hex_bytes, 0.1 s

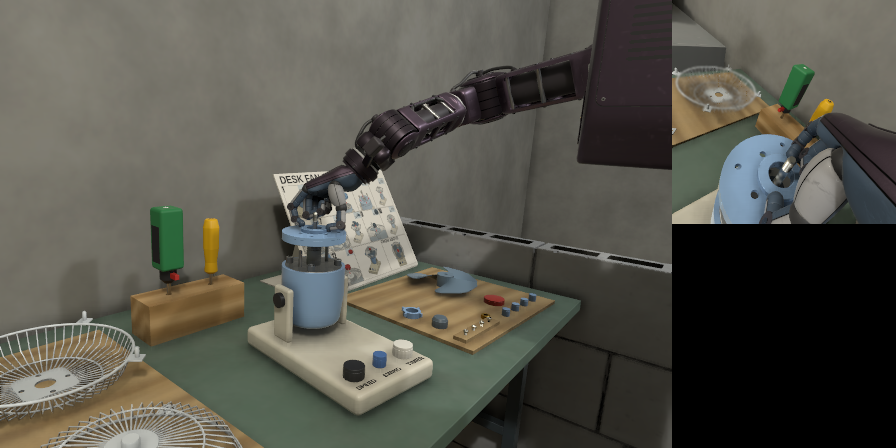R -29 157 725, -14 94 -30, -95 -4 32, 23, tips 13 15 91, 13 63 92, 5 38 53, -8 35 47, -18 35 42. Base. Camera 363, 1 20 98, 100 -4 0

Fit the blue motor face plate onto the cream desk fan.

7F67FE8197FB7E681BE51800800800800800800800800800800800800800800800800800800
